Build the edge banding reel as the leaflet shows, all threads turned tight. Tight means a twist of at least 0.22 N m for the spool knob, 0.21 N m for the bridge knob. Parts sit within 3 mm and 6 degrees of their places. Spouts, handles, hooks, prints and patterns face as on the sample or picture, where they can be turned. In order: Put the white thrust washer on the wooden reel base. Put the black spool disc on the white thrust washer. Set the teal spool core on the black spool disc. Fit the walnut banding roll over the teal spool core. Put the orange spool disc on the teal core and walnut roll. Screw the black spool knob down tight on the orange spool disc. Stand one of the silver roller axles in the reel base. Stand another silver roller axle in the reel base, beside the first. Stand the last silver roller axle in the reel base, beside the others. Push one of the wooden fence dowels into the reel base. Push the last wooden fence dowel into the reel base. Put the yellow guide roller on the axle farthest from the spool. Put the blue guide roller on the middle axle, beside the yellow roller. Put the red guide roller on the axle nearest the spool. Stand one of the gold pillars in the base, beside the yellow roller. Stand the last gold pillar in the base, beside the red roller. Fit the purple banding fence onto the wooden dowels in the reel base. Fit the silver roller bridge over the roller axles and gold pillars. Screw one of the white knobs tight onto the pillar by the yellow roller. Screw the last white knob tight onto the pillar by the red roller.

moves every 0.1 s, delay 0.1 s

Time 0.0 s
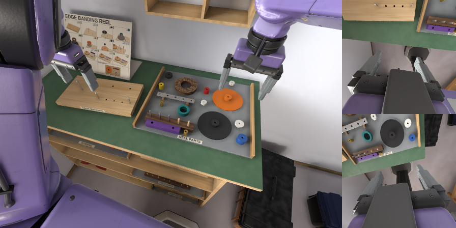C552 R548581331500600500593500463094e566511250 L428592352500600500593500463094e468509283 E521553

hold
R500503500 L500503500
R500509500e500509500 L500509500e500509500
R500519500e500518500 L500519500e500518500
R500527500e500526500 L500528500e500526500
R500532500e500528500 L500532500e500529501
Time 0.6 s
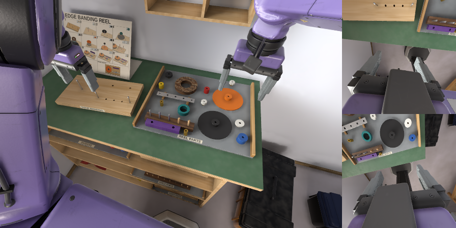C552 R548581331500600500593500463094e566511251 L428592352500600500593500463094e468509284 E521553

R500532500e500528500 L500532500e500529501
R500528500e500528500 L500528500e500528500
R500521500e500526499 L500520500e500526498
hold
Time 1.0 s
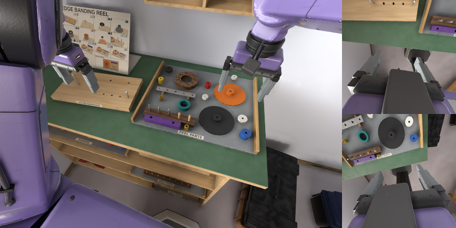C552 R548582331500600500593500463094e566511251 L428593352500600500593500463094e468509284 E521553

hold
L500501499
hold
hold
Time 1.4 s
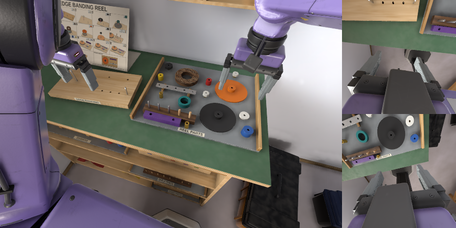C552 R548581331500600500593500463094e566511250 L428592352500600500593500463094e468509283 E521553

hold
L509504499
L519509498
L534516496e512502490
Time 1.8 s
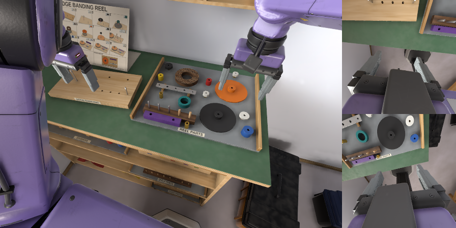C552 R548581331500600500593500463094e566511250 L429592352500600500593500463094e468509283 E521553

L546521494e511501486
L554525493e505498484
L557526493e498495485
L559527492e492493489
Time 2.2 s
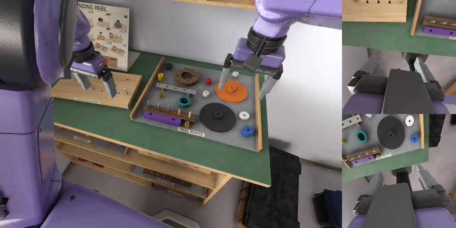C552 R548581331500600500593500463094e566511250 L443599350500600500593500463094e472509279 E521553

L558526492e488493494
L553523493e487494499
L546520494e487496504
L535515496e490498505
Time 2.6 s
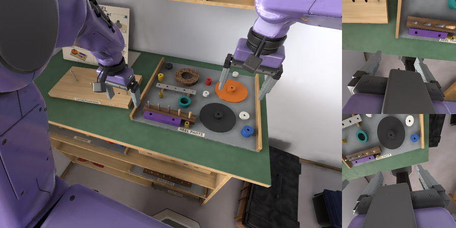C552 R548581331500600500593500463094e566511250 L462608347499600500593501463094e469508277 E521553

L525511497e493499505
Le496500503
hold
hold
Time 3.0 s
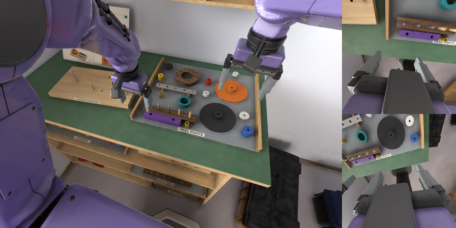C552 R548581331500600500593500463094e566511250 L470611346500600500593500463094e467507278 E521553

L501500500
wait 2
B500500501
B500500505
B500500511
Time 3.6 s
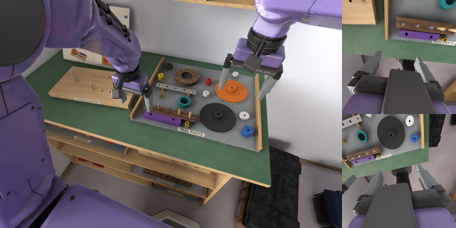C552 R548581331500600500593500463094e566511250 L470611346500600500593500463094e467507278 E521553

B500500518
B500500524
L498500500 B500500530
B500500535
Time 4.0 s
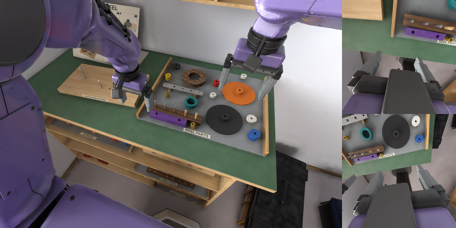C552 R548581331500600500593500463094e566511250 L470611346500600500593500463094e467507279 E521553

B500500540
R499500500 B500500545
B500500550
B500500555
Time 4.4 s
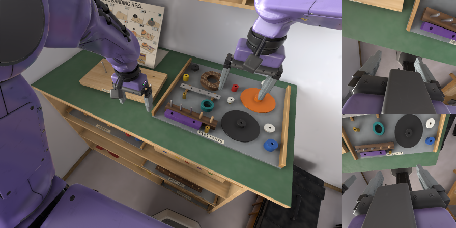C552 R548581331500600500593500463094e566511249 L470611346500600500593500463094e467507279 E521553

B500500559
B500500563
B500500567
R499499500 B500500571
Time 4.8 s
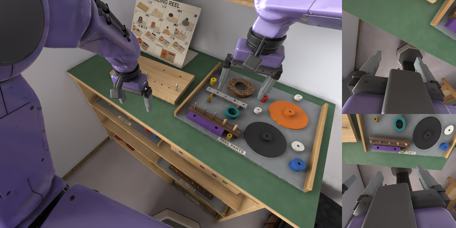C552 R548581331500600500593500463094e566511249 L470611346500600500593500463094e468507279 E521553

L499500500 B500500575
B500500577
B500500579
B500500582
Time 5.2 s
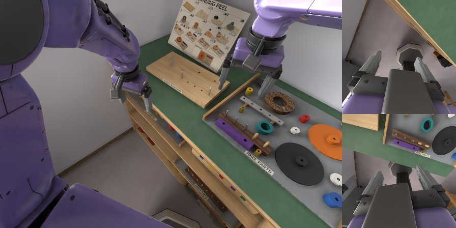C552 R548581331500600500593500463094e566511248 L469611346500600500593500463094e468507279 E521553

B500500584
B500500585
B500500585
B500500586
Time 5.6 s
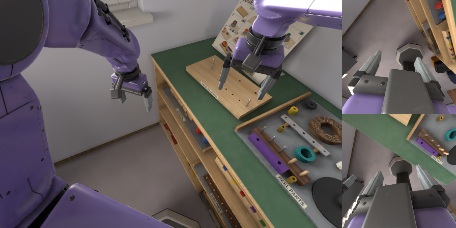C552 R548581331500600500593500463094e566511248 L469611346500600500593500463094e468507279 E521553

L500499499 B500500586
B500500586
B500500585
B500500584
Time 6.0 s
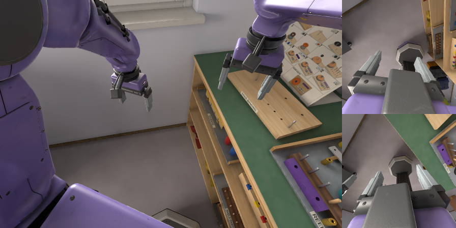C552 R548581331500600500593500463094e566511248 L469611346500600500593500463094e468507279 E521553

B500500583
B500500581
B500500578
B500500574
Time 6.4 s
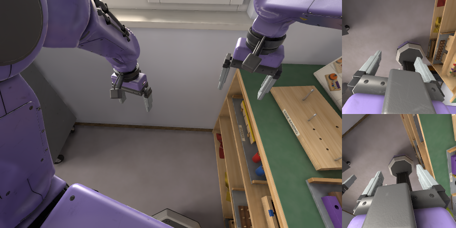C552 R548581331500600500593500463094e566511248 L469611346500600500593500463094e468507279 E521553

B500500571
B500500568
B500500565
B500500560
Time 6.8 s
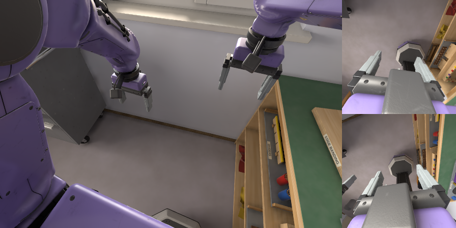C552 R548581331500600500593500463094e566511249 L469611346500600500593500463094e468507279 E521553

B500500556
R501500499 L501500500 B500500551
B500500546
B500500540
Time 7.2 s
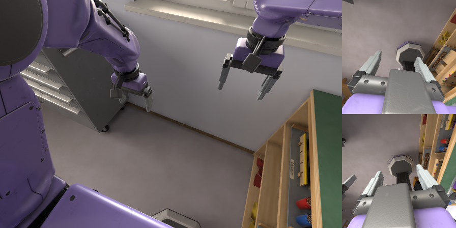C552 R548581331500600500593500463094e566511249 L470611346500600500593500463094e467507279 E521553

B500500535
B500500530
B500500525
R501500500 B500500519
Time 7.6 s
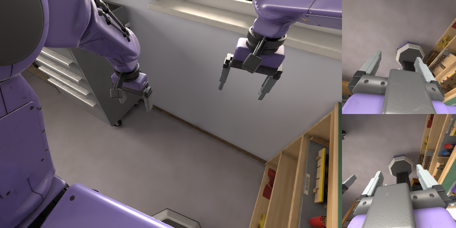C552 R548581331500600500593500463094e566511250 L470611346500600500593500463094e467507279 E521553

L501500500 B500500512
B500500506
hold
R501500499
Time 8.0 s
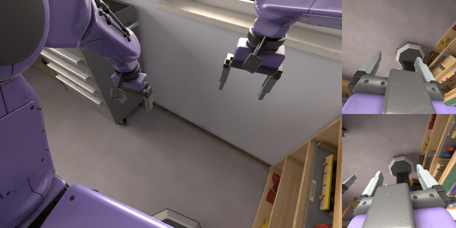C552 R548581331500600500593500463094e566511250 L470611346500600500593500463094e467507278 E521553

hold
hold
hold
E494500
E475499
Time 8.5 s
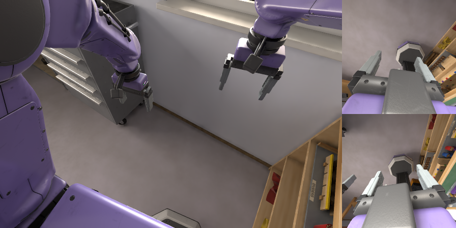C552 R548581331500600500593500463094e566511250 L470611346500600500593500463094e466507278 E521553

E447499
E415498
E386497
E362497
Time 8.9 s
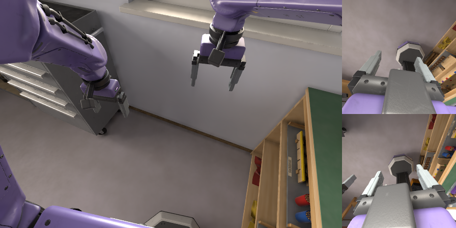C552 R523581340500600500599500486094e560511266 L443612336500600500599500486094e456507269 E507552

E348496
E342496
E346496
E360497
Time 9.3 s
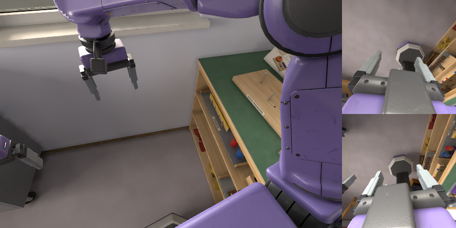C551 R453581332500600500587500549094e527511295 L392612281500600500587500549094e443507236 E470551

E382497
E411498
E444499
hold
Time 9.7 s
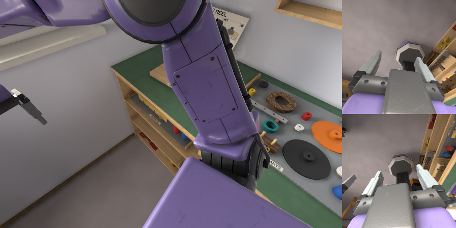C550 R411581298500600500553500585094e494511301 L382612224500600500553500585094e448508208 E442551

hold
hold
hold
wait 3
B503500496
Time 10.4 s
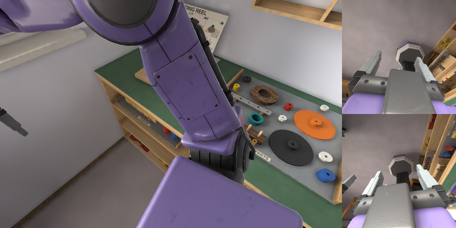C550 R407581292500600500548500588094e490511301 L383612217500600500548500588094e450508205 E438551

B510500486
B520500473
R498502503 L498501503 B528499461
B536498450
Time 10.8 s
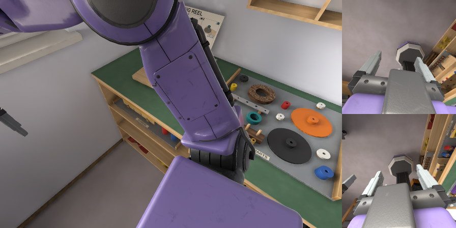C550 R407581293500600500548500588094e489512302 L383612217500600501548500588094e449508206 E438551

R499501503 B542498442
L500500502 B548497436
B552497429
R500500502 B555496425
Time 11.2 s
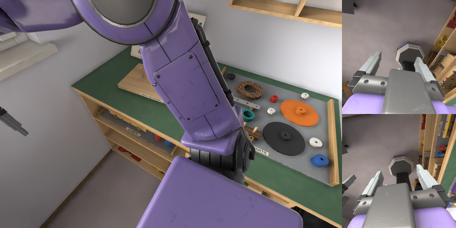C550 R407581293500600500548500588094e490511301 L383612217500600500548500588094e450508206 E438551

B556496423
L500500502 B556496423
B555496425
B553496428
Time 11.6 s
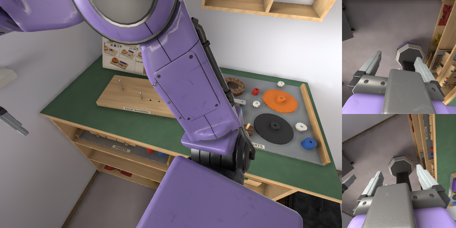C550 R408581293500600500548500588094e490511301 L383612217500600500548500588094e450508205 E438551

L501499500 B549497434
B544497442
B538498450
B530498460
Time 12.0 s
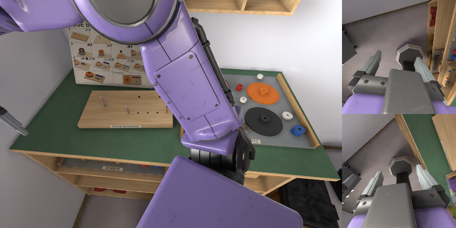C550 R408581293500600500548500588094e490511301 L383612217500600500548500588094e451508205 E438551

R502499498 L502499498 B522499471
B513499482
R501499497 L502499497
hold
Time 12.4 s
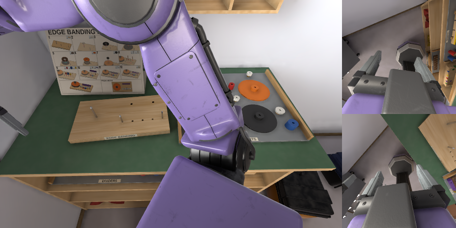C550 R408581293500600500548500588094e490511300 L383612217500600500548500588094e450508205 E438551

hold
hold
hold
hold
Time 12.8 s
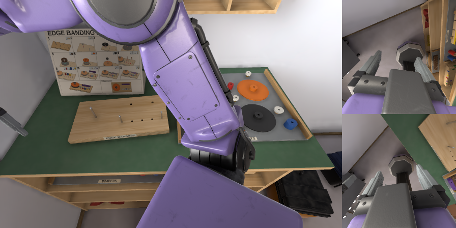C550 R407581293500600500548500588094e489512301 L383612217500600500548500588094e450508206 E438551

hold
hold
hold
hold
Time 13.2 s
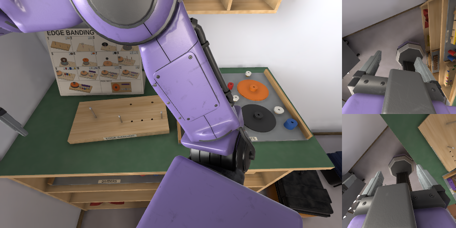C550 R407581293500600500548500588094e490512301 L383612217500600500548500588094e450508205 E438551

hold
B500500495
B500500481
B500500462
